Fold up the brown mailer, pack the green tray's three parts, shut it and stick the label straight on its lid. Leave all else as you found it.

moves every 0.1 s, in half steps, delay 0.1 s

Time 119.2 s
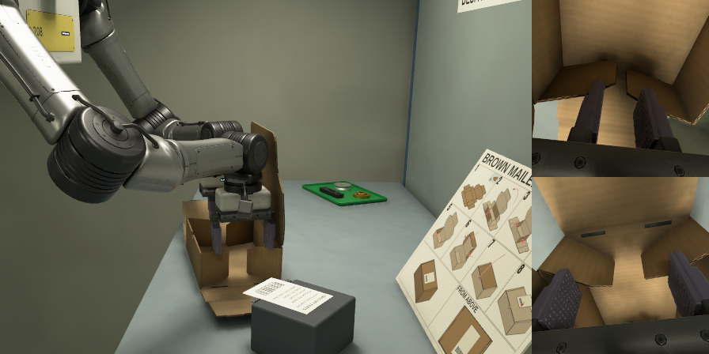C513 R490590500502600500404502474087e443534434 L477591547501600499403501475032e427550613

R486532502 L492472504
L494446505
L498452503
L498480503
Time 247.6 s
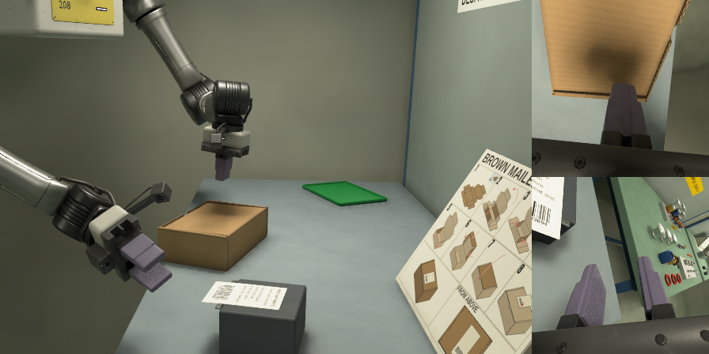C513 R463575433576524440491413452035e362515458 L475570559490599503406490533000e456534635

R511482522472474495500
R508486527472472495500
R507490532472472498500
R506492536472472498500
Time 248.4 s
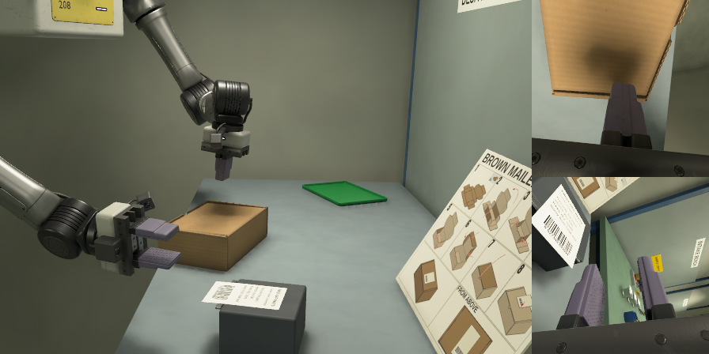C513 R467570446595502469498401489035e362514458 L475570559490599503406490533000e456534635

R499506526484482501500
hold
R499500502
hold
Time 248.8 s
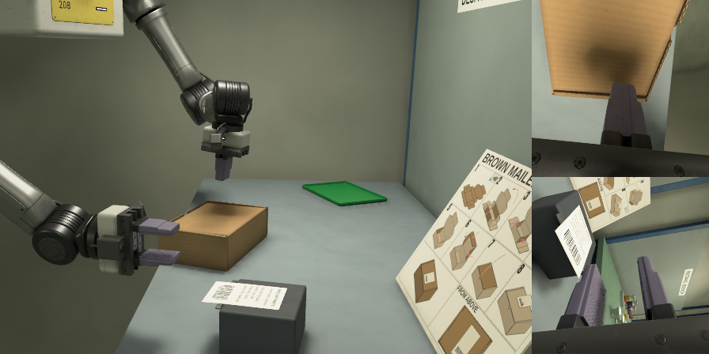C513 R466571451598500481500400500035e363513457 L475570559490599503406490533000e456534635

R502504501500500500487
R508522499
R514540498
R517550497
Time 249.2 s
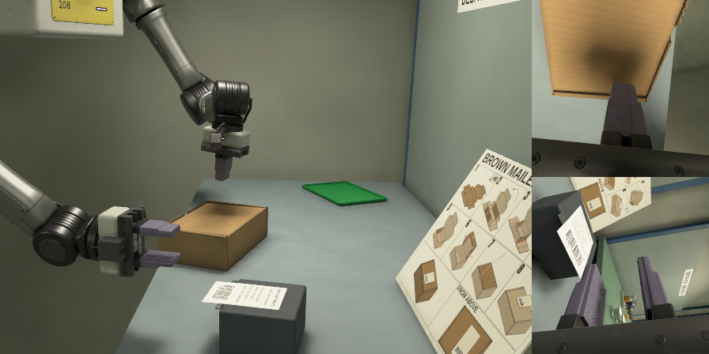C513 R467573451598500481500400500035e364514458 L475570559490599503406490533000e456534635

R518554495
R519554494
R523550494
R533536494
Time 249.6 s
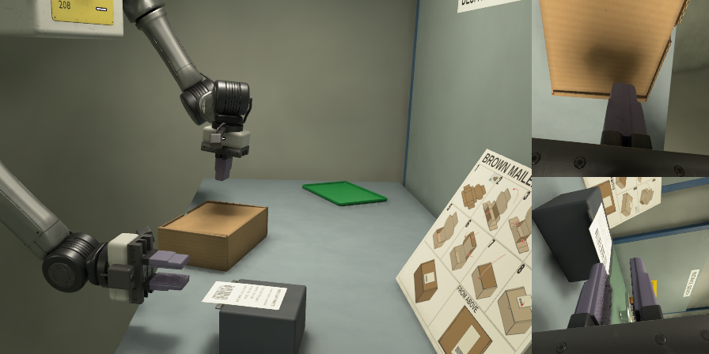C513 R470583450598500481500400500022e373521465 L475570559490599504406490533000e456534635

R545522492
R552510488
R551504489
R533502494
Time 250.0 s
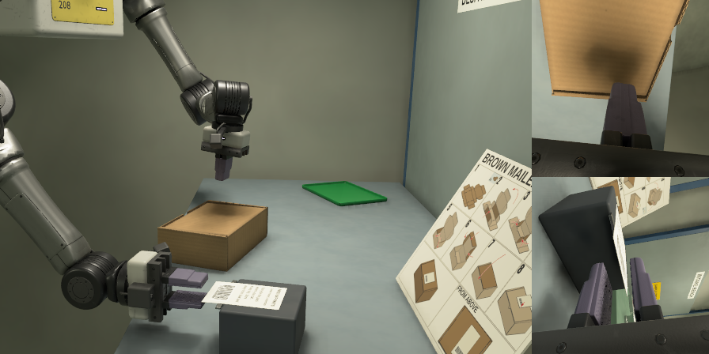C513 R479589448598500481500400500022e385525472 L475570559490599504406490533000e456534635

hold
R498502499
R498500499500500500478
hold
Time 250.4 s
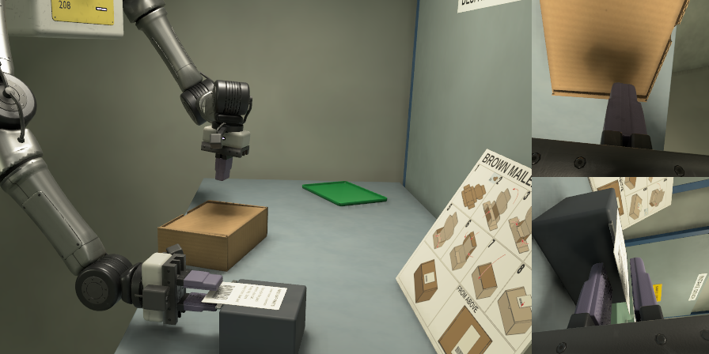C513 R483589447598500481500400500022e391525475 L475570559490599504406490533000e456534635

hold
hold
hold
hold
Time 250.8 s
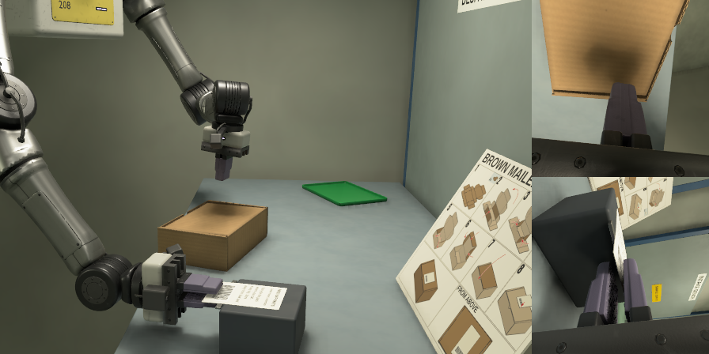C513 R483589447598500481500400500006e391525475 L475570559490599503406490533000e456534635

hold
hold
R484480506 L501500496
R470452511 L502500490
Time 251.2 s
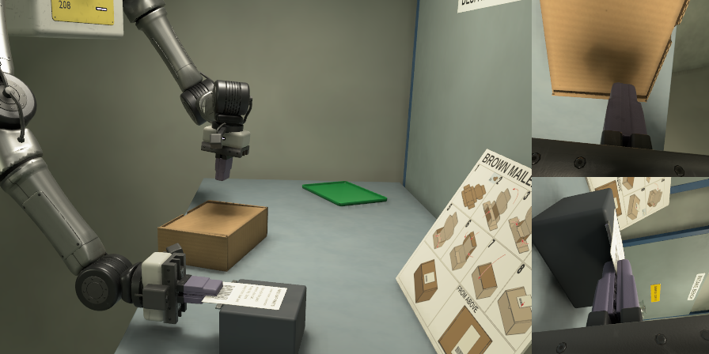C513 R483588447598499481499400500000e391525475 L475570559490599503406490533000e456534635

R455438522500500503500 L501500484500500497500
R454440546500502503500e412470448 L501502484
R457448575500504503500e421482469 L507498483500500497500
R461470597 L507498483500500497500
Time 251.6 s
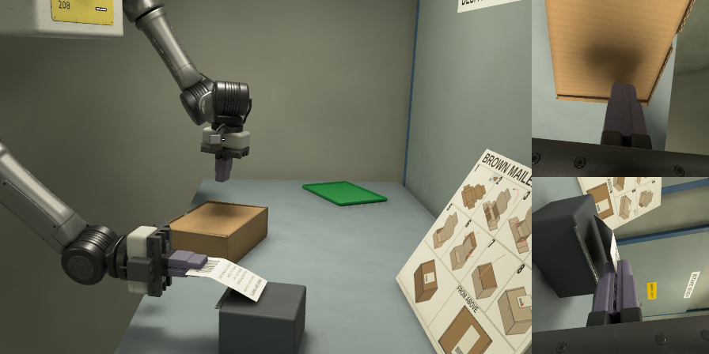C513 R476578452598501480501400500000e374519463 L476570556491600503406491533000e457534633

R464488604502504501500 L503500482498500496500
R469498608502504501500 L503500482
R468500609500504503500 L505500482500500497500
R469500608499504502500 L508500481500500497500
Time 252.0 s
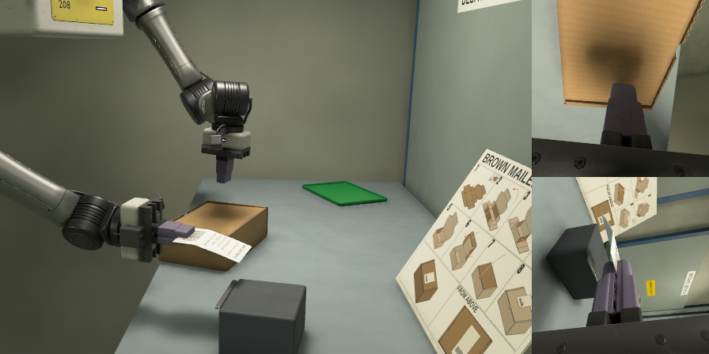C513 R469574473597503477503400499000e363521465 L477570552493600502406493533000e457533629

R467500606499504502500 L507500480
R469500608502504501500e486532537 L505500482498502496500
R469500608502504501500e490532539 L504500481
R470500606502504501500e491534548 L504500481500500497500
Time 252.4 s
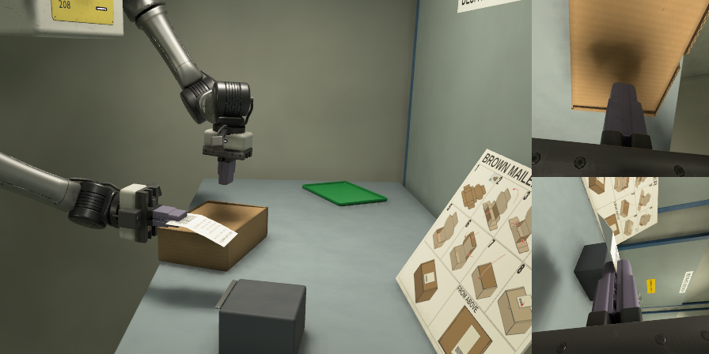C513 R462574495596505474504400499000e358528472 L478570548495600502406495534000e458532626

R469500608500504503500e489536554 L505498482500500497500
R471500609500504503500e492538560 L505500482500500497500
R476502608500506503500e497538567 L505500482498500496500
R493504607 L505500482
